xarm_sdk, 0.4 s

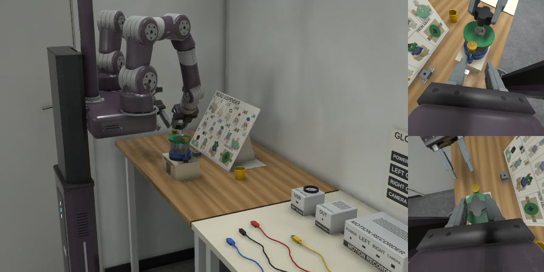R 315 84 219, 0 69 -72, 100 -1 -1, 42. L 284 196 185, 20 -74 -64, -97 -26 0, 44. Base. Camera -436 -1794 803, 40 87 -30, 91 -42 0
right.set_servo_cartesian([314.9, 84.0, 218.6, -179.5, -44.0, 89.1])
right.set_gripper_position(378)
left.set_servo_cartesian([283.5, 196.4, 185.1, 180.0, -50.3, -74.9])
left.set_gripper_position(401)
base.move(0.0, 0.0, 0.0)

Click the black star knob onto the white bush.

right.set_servo_cartesian([314.9, 84.7, 212.1, -179.5, -44.0, 89.1])
right.set_gripper_position(288)
left.set_servo_cartesian([283.3, 196.4, 185.2, 180.0, -50.3, -74.8])
base.move(-0.1, 0.0, 0.0)
